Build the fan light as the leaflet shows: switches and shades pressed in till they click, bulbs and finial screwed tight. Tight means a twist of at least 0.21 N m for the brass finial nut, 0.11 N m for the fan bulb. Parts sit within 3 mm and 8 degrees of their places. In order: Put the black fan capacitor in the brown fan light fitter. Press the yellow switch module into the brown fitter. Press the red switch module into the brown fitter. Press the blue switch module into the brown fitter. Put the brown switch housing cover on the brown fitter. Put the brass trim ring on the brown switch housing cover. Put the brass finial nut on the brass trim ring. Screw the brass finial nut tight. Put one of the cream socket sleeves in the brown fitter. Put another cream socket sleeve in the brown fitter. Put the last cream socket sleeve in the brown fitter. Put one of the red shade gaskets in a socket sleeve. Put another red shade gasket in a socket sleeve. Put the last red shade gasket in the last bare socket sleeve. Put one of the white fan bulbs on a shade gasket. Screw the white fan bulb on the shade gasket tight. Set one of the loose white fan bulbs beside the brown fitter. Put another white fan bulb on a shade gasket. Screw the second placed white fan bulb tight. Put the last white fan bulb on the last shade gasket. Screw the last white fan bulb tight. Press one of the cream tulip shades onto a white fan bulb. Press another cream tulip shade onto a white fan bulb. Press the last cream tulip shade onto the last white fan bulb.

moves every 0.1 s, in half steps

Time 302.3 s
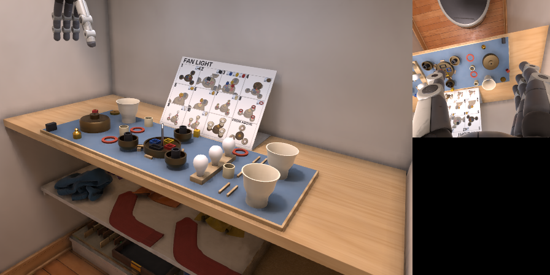C522 R399516497500600500431500572152t500408676i530590678m500590678r470590678e373417406

hold
R498504499
R497510497
R492530490
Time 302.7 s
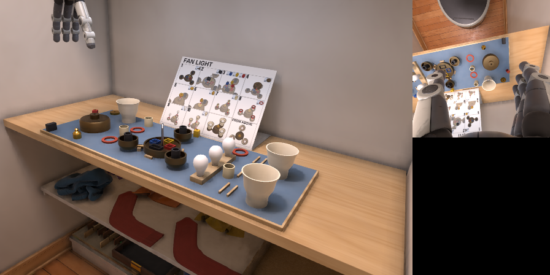C522 R398518496500600500431500572152t500408676i530590678m500590678r470590678e373417406

R483556479
R474582470
R465600462
R459610455
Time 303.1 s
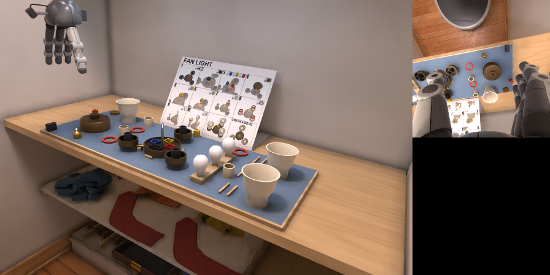C522 R393535490500600500431500572152t500408676i530590678m500590678r470590678e373417407

R458612452
R463600456
R471580467
R481552480
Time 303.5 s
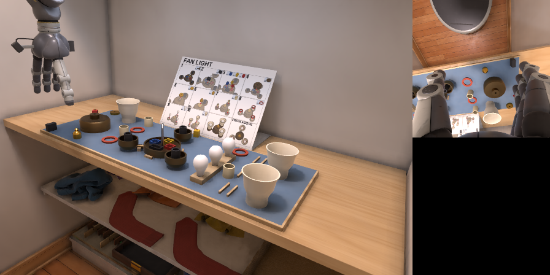C522 R384558481500600500431500572152t500408676i530590678m500590678r470590678e375418412

R490526489
R496510494
hold
hold
hold
